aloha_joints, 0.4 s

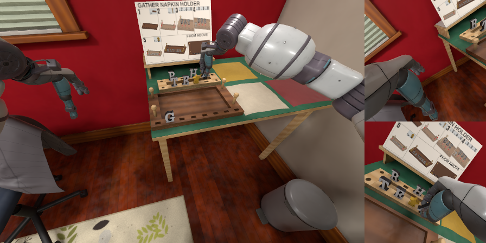R joints 108 53 -65 98 54 -71 42, 884 -293 108, 7 0 -100, 100 2 7, 9, tips 22 44 153, 30 73 155, 6 74 155. L joints 82 49 -27 120 48 -98 40, 730 279 135, 0 0 -100, -100 0 0, 119, tips 22 14 152, 30 -130 154, 6 -130 154. Torso joints 272. Base. Camera 257 -18 459, 65 -15 -75, -23 -97 0
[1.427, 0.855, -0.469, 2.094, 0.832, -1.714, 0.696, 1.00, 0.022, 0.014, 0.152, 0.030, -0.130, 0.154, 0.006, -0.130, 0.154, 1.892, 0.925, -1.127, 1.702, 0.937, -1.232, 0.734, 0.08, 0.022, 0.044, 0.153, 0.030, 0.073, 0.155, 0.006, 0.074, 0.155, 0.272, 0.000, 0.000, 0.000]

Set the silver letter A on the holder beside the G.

[1.426, 0.856, -0.470, 2.094, 0.831, -1.713, 0.696, 1.00, 0.022, 0.014, 0.152, 0.030, -0.130, 0.154, 0.006, -0.130, 0.154, 1.868, 0.949, -1.132, 1.869, 0.889, -1.298, 0.865, 0.00, 0.022, 0.052, 0.151, 0.030, 0.067, 0.153, 0.006, 0.070, 0.153, 0.273, 0.000, 0.000, 0.000]
